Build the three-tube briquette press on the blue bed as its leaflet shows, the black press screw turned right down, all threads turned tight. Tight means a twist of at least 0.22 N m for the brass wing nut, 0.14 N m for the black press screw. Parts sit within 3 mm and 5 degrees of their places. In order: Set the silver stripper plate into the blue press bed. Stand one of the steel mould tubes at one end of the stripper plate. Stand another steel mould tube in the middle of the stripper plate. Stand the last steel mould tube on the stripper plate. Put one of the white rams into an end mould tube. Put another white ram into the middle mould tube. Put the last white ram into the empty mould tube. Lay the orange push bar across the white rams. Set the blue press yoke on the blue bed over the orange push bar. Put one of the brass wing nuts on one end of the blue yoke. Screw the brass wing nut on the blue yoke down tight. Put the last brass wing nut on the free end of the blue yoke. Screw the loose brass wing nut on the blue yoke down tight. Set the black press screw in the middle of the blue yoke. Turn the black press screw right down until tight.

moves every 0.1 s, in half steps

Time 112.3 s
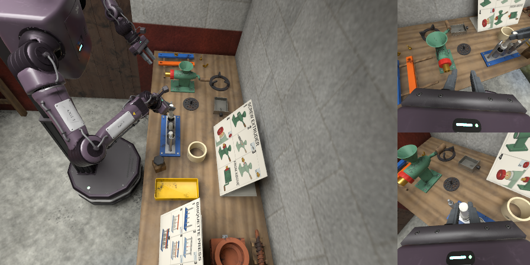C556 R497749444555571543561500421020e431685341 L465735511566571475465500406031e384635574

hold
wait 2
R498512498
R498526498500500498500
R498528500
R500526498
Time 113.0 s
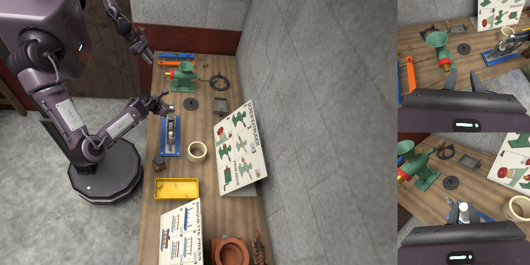C556 R497754445556571543561500421020e431686342 L465735511566571475465500406031e384635574

R498536498
R498546498
R498550498
R498552496
R498540496
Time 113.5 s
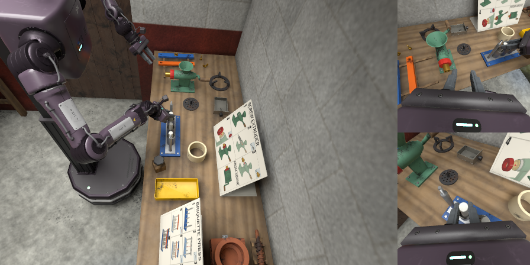C556 R497765445556571543562500421020e431690346 L465735511566571475465500406031e384635574

R498526498
R498512498
hold
hold
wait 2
R496502499500500500511
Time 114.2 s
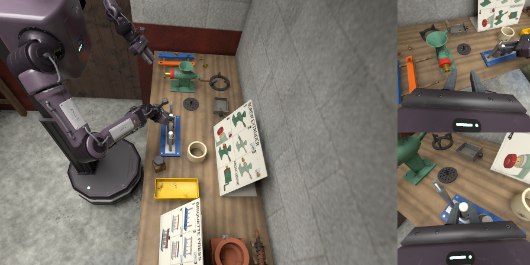C556 R497770445556570543561500421020e430691348 L465735511566571475465500406031e384635574

hold
hold
R498502498
hold
hold
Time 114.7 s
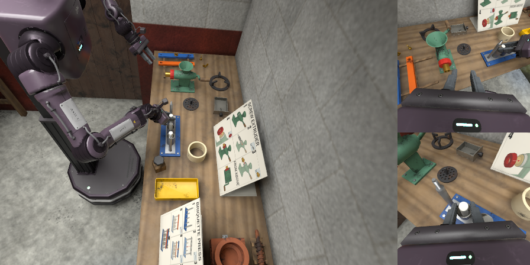C556 R497771445556571543561500421031e430691348 L465735511566571475465500406031e384635574

hold
hold
R493478493 L506510515500496500527
R486456486 L516522534500492502500
R478448469500502500500 L529532553501490504500
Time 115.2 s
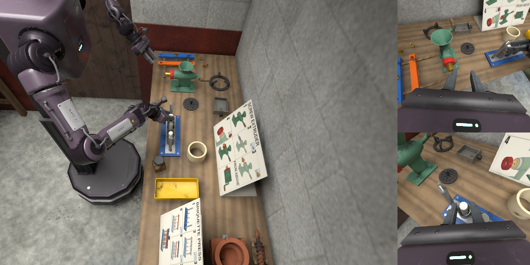C556 R495764443556570543561500421031e430689345 L468739517566572478469500405032e385636574

R471448447500504500500 L537540566502486504500
R464458426500508500500 L540546574502484504500
R463468412500510500500 L540550576501484504500
R460474406500510500500 L542548577501482504500
R460476406500510500500 L542548579502482504500
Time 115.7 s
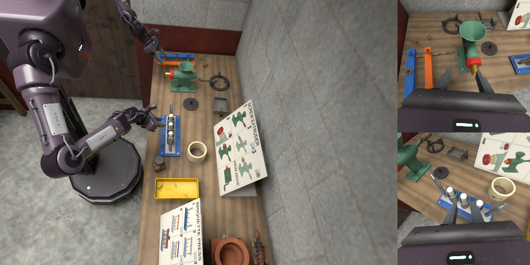C556 R485754420559571538555500416031e419677327 L480753538566574489484500401058e392642574

R460476406500510500500 L540550580502484504500
R460476408500510500500 L540550580501484504500
R460474408502512500500 L540548578501482504500
R462474408502512500500 L540548578501482504500e549532488
R463478412500510500500 L538546574501484504500e551530486
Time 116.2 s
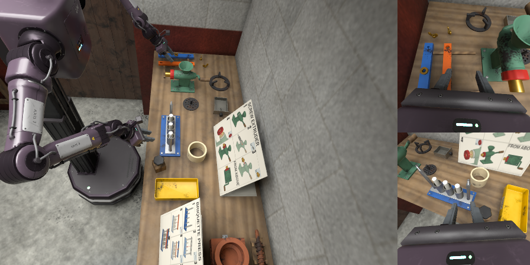C556 R474747395563571532545500411031e406656315 L492767561564577499500499400058e404651572

R466480422500508500500 L535540568501486504500
R472482435500506498500 L527534557501488504500
R477486448500506498500 L522526544502490502500
R483490464500504500500 L514518529502492502500
R489494475500502500500 L508510519
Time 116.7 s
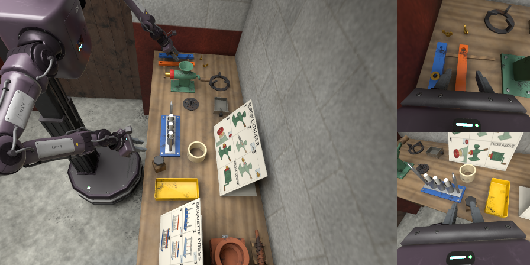C556 R468743380565571529541500409031e399641312 L499775573562579506509500400058e413658568

R493496489500502500500 L503502510500498500500
hold
R498500498 L498498498
hold
hold
hold
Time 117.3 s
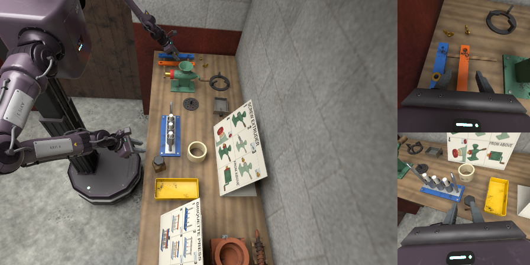C556 R468743379565571528540500408031e398640312 L500776574562579506510500400058e413658568

L500518498
L502540500
L502548500
R500498500 L504546499
L502538500
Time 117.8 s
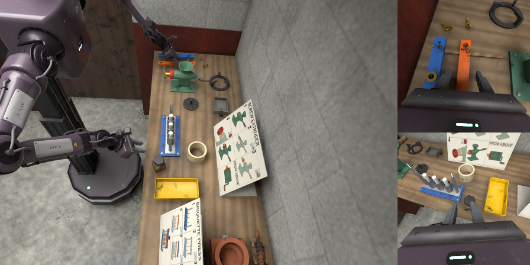C556 R468743379565571528540500408031e398640312 L501786574561579506510500400058e418667563

L502528500500502500460
L500518500500502500460
L500508500502500500460
L500502500
L498500500500500500460
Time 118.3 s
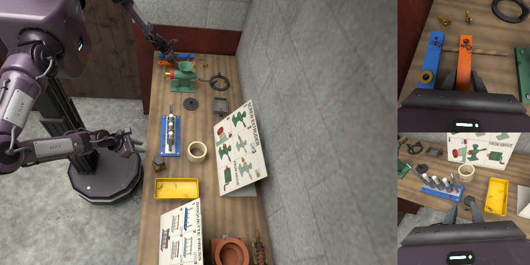C556 R468743379565571528540500408031e398640312 L501791574562579506509500400032e420671560

L498500498500500500468
hold
hold
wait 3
L498476498
L497452494500502500500
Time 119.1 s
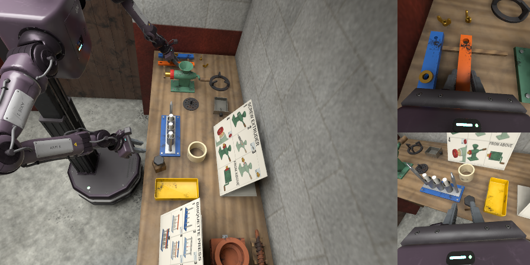C556 R468743379565571528540500408031e398640312 L501789574561579505509500400031e419670561

L500426488500508500500
L498412472500518500500
L499402462500524500500
L498398456498528498500
L500398454498530498500
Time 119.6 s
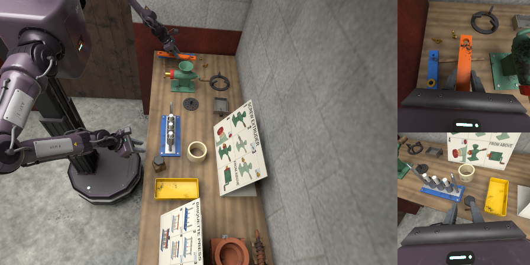C556 R468743379565571528540500408031e398640312 L501766566561579495492500400031e410652570

L500400450500530500500
L500408436500532500500
L498420424500534500500
R498500498 L498440407500534498500
L499458395500532498500
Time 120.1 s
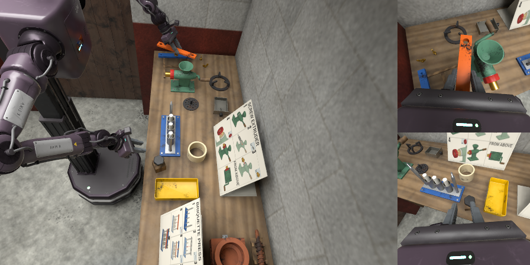C556 R468743379565571528540500408031e398640312 L501744547557579477462500408031e401644573

L496478392500530500500
L498490389500530500500
L496498388500530500500e543506493
L494496390498530500500
L496494392498528500500
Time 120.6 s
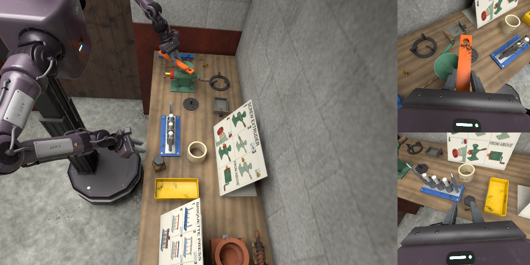C556 R468743379565571528540500408031e398640312 L500742517548579461437500423031e410645572

L492498390500528500500
L492498390500530498500
L494496392500528500500
L494496392500528500500
L494496392500528500500
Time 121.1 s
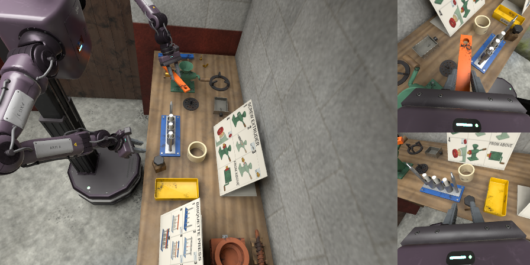C556 R468743379565571528540500408031e398640312 L499742486535579449418500443031e425650565

L492498392500528500500
L492496392500528498500e568510451
L493496394500530500500
L493496394500530500500
L493498394500528500500
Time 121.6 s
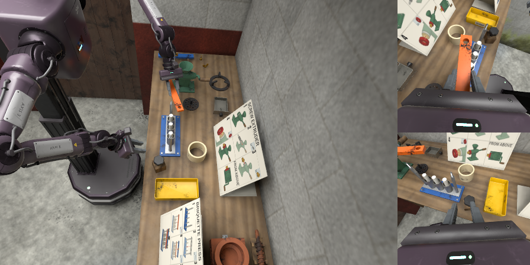C556 R468743379565571528540500408031e398640312 L498742455519579442405500468031e444654551

L493496396500528500500
L492496404500526500500
L493496414498522498500
L493498432498518498500
L494502450500514500500
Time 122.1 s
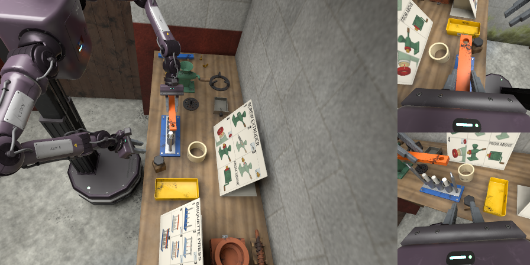C556 R468743379565571528540500408031e398640312 L496742430505579439400500491031e456656532

L496510472500508500500
L497518488500504500500
L496520499
L498516502
L498508502
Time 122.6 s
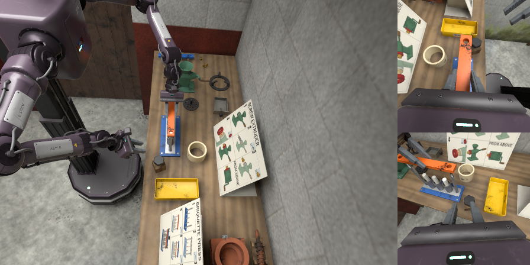C556 R468743379565571528540500408031e398640312 L496747425502579439400500496031e458659526

hold
hold
hold
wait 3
L497496504
hold
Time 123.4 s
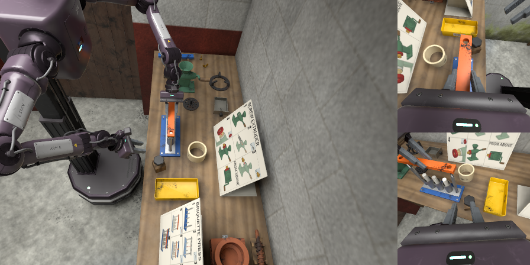C556 R468743379565571528540500408031e398640312 L496747425503579439400500495031e458659526

L499496504
hold
hold
L496516501
L496534501498502498500
L496538501
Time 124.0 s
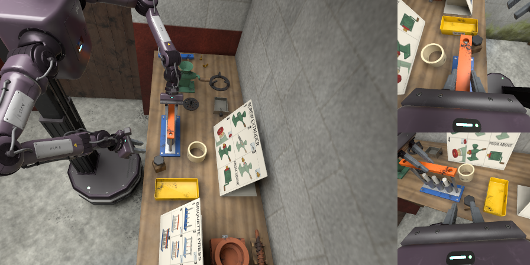C556 R468743379565571528540500408031e398640312 L496752425502578438400500496031e458661525

L496532502
L496524502
L496516502
L499506504
hold
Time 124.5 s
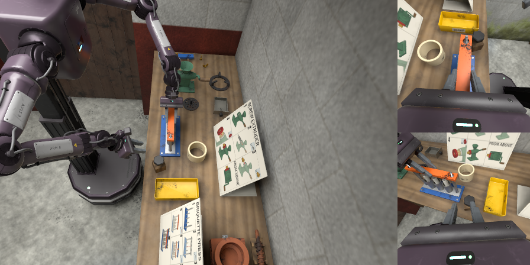C556 R468743379565571528540500408031e398640312 L496758425503578438400500496031e457664523

L498498502
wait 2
L496514502
L496532501500500500500
L496532501
L498520500
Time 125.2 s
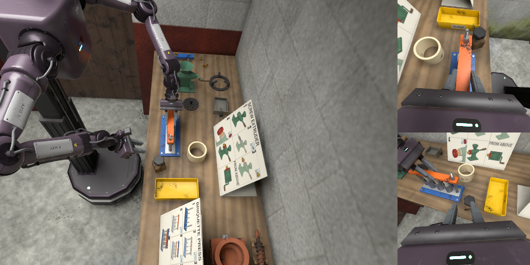C556 R468743379565571528540500408031e398640312 L496763425502578438400500496031e457667521

hold
L497500504
hold
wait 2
L498502502500500500513
hold
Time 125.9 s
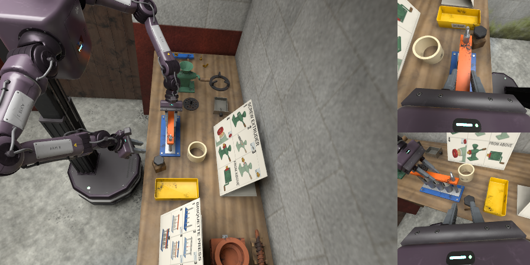C556 R468743379565571528540500408031e398640312 L496764425503578438400500496031e457668520

hold
hold
hold
hold
L496496501
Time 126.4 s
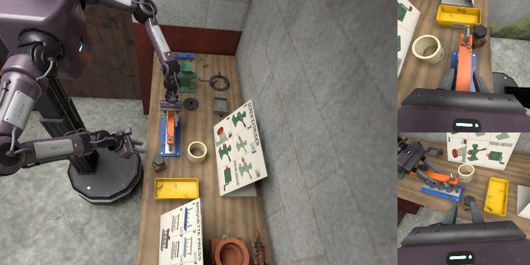C556 R468743379565571528540500408031e398640312 L496765425502579438400500496044e457668520

hold
hold
hold
hold
L498474502500500500515
L497452508500498500500
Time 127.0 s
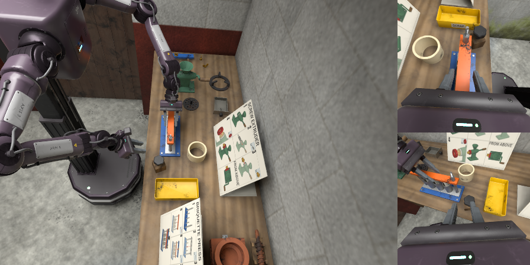C556 R468743379565571528540500408031e398640312 L496764425502579438400500496044e457667521

L499446538500490500500
L499450571498482500500
L500458595498476500500
L499464603498472500500e455470588
L499466605496472499500
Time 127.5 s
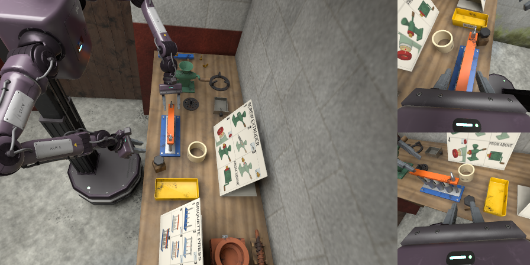C556 R468743379565571528540500408031e398640312 L496750445514578439403500478059e449659542

L499468605496472499500
L499470605498472500500
L499474605498472500500
L501478607498470498500
L500484609498472498500
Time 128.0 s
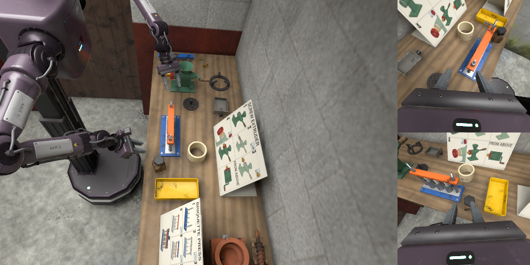C556 R468743379565571528540500408031e398640312 L497742474532576444413500451059e429652562

L498490611498472500500
L498494611498472500500
L500498611498472498500
L500498609498472498500
L500498609500472498500
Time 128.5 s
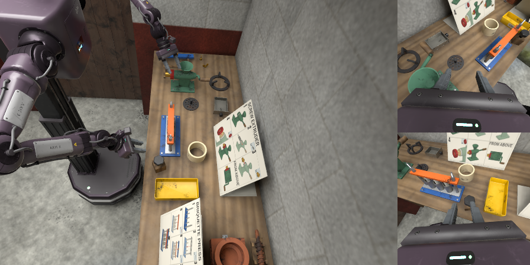C556 R468743379565571528540500408031e398640312 L497741505546575453429499430059e410647571

L500500611500470498500
L498502613500470498500
L498504611500472498500
L498514609498470498500
L497524607498470498500
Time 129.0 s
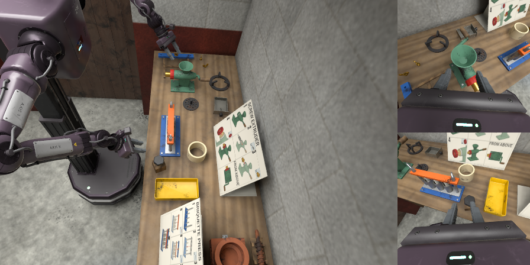C556 R468743379565571528540500408031e398640312 L497742536559574467452500412059e398643574

L497536603500470498500
L499546601500470498500
L498554595499470496500
L498558593501472496500e531522494
L497560591502472498500
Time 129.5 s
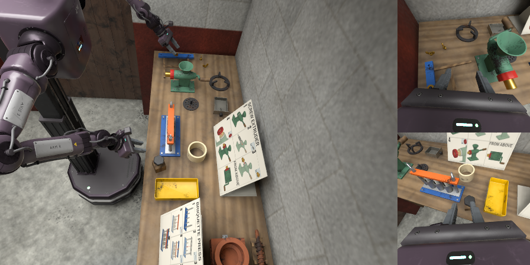C556 R468743379565571528540500408031e398640312 L497754562567572483476499403059e401647573

L499558589500470498500
L495560585500472498500
L496554581502474498500
L494546567502478498500
L496536551500482498500
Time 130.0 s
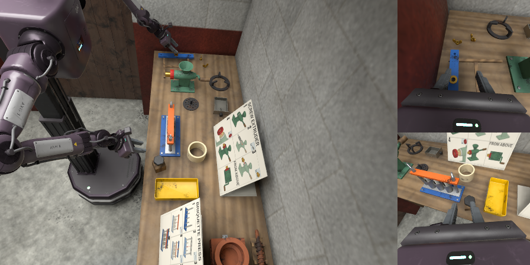C556 R468743380565571528540500408031e398640312 L497772588570571502503500400059e410658569

L496524535500488498500
L497514521502492500500
L499504510
hold
hold
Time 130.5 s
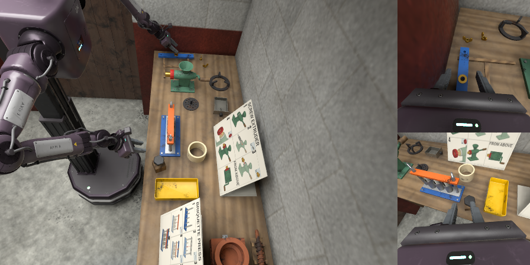C556 R468743379565571528540500408031e398640312 L497776594570571507509500400059e412663567

hold
L498498498
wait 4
L498498496
hold
L499498496
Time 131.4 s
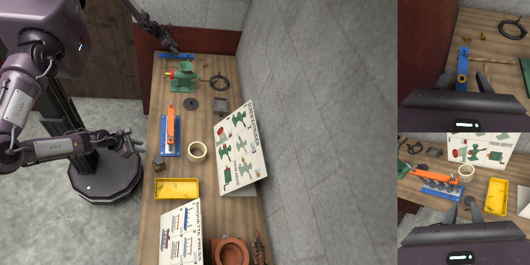C556 R468743379565571528540500408031e398640312 L496776593570571507509500400059e412663567

hold
hold
L500518500
L502538502
L504546501
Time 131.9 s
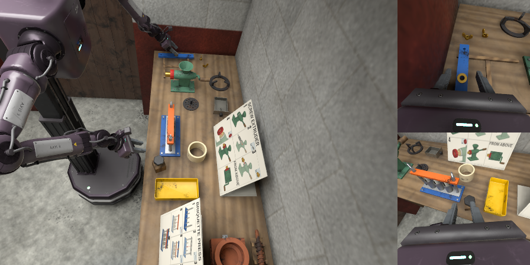C556 R468743379565571528540500408031e398640312 L497780593570571506509500400059e414668564

L506546501
L504538499
L502528500500500500460
L500516500500500500460
L498508498500500500460
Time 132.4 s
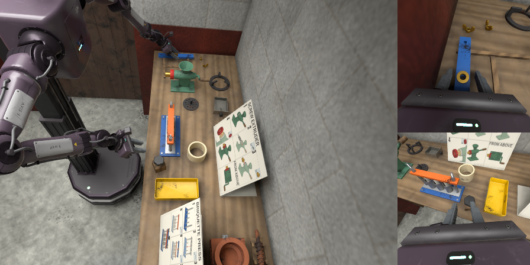C556 R468743379565571528540500408031e398640312 L498790594570571506509500400047e418681555

L498504500502500500460
L500500498502500500460
L500500496500500500500
hold
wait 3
L500476496
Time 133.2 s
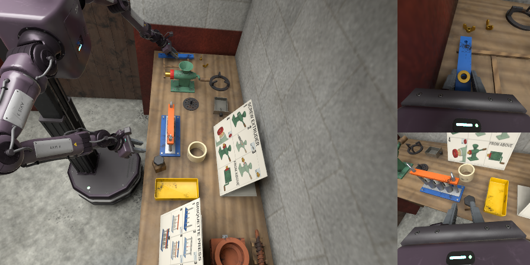C556 R468743379565571528540500408031e398640312 L498791594570571506509500400034e418682554

L501452490500502500500
L503426477502510498500
L498412452500518498500e483408555
L497406432499522496500
L498408422499526496500
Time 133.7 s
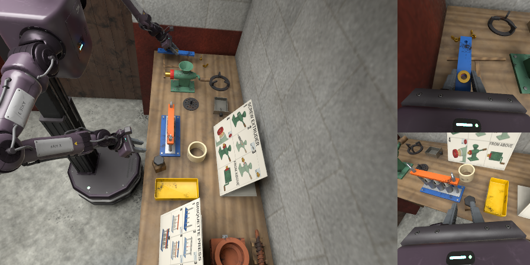C556 R468743380565571528540500408031e398640312 L499776586570572500500500400034e413660568

L502412417500528498500
L504412419500528498500
L504412417499528496500
L502412417499528496500
L502412417499528496500
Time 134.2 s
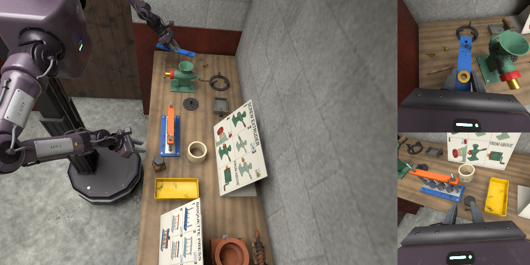C556 R468743380565571528540500408031e398640312 L498753562567572480471500404034e401645573

L501414415499528496500
L502424407500528498500
L502434401500530498500
L501448393499530496500
L500462389498530496500
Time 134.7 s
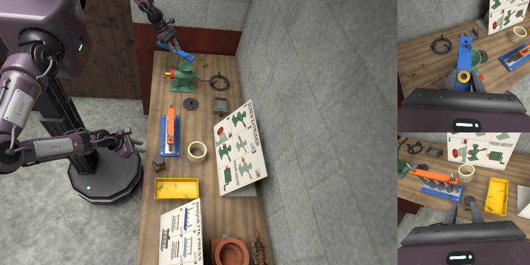C556 R468743380565571528540500408031e398640312 L498737539560572464448500414034e396641574

L500476387498530498500
L498486389500528498500
L496490388500526498500e555512491
L494492388500526498500
L496490390500528498500
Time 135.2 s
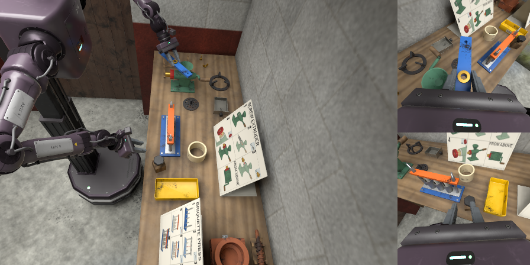C556 R468743379565571528540500408031e398640312 L498734505547571448426500433034e408644572

L492494388498528500500
L496494390498526498500
L494496392500526498500
L493498394500528500500e580512460
L495502394500528500500
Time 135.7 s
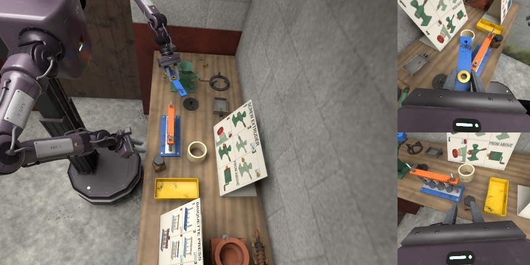C556 R468743379565571528540500408031e398640312 L497735477533571438412500453034e427649564

L495504394500526498500
L493508394498526498500
L493508396498526500500
L493506398500526500500
L494506406500524498500
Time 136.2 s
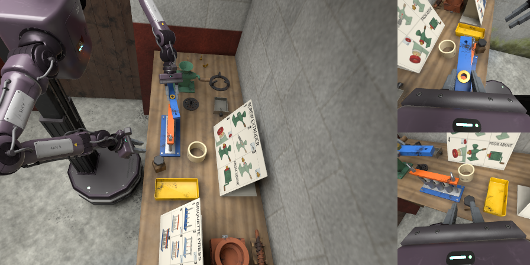C556 R468743379565571528540500408031e398640312 L496739444513571431402500481034e447654547

L494506418500522498500
L494506436498516500500
L494506454498512500500
L495512476500508498500
L497516492
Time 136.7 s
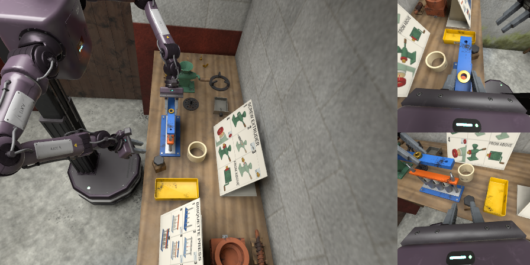C556 R468743379565571528540500408031e398640312 L496743427503571429400500496034e456658533

L498516500
L499512504498500500500
hold
L496496502
hold
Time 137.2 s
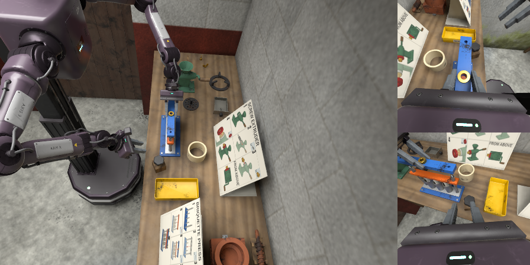C556 R468743379565571528540500408031e398640312 L496747426503571429400500496034e456660531

hold
hold
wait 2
L497494506
hold
hold
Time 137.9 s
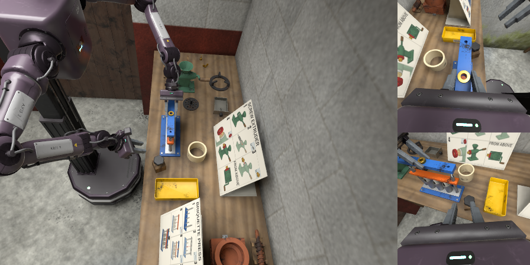C556 R468743379565571528540500408031e398640312 L496747427503571429400500496034e456660531

hold
L498504502
L496516502500500502500
L494518503
L499512504
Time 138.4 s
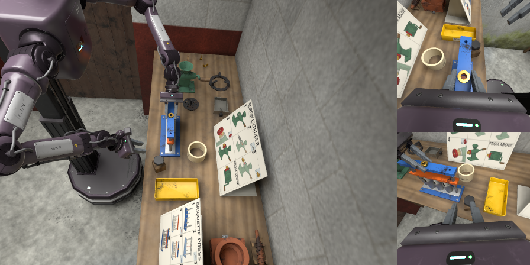C556 R468743379565571528540500408031e398640312 L496751426502571429400499496034e456662530

L497504504
hold
hold
hold
hold
L498506502
